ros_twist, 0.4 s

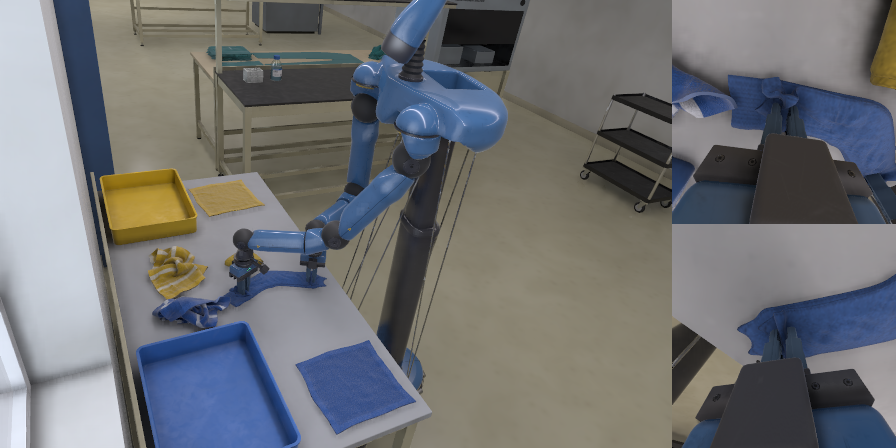R 288 0 838, 0 0 -100, 96 -27 0, 11. L 549 34 838, 0 0 -100, -79 -62 0, 11. Base. Camera 702 1432 2045, -27 -80 -54, -96 25 11

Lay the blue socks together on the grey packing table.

right_twist: {linear: {x: -0.020, y: 0.004, z: 0.001}, angular: {x: 0.00, y: -0.01, z: 0.00}}
right_gripper: {position: 0.034}
left_twist: {linear: {x: 0.017, y: 0.011, z: 0.000}, angular: {x: 0.00, y: 0.00, z: 0.02}}
left_gripper: {position: 0.034}
cmd_vel: {linear: {x: 0.000, y: 0.000}, angular: {z: 0.000}}
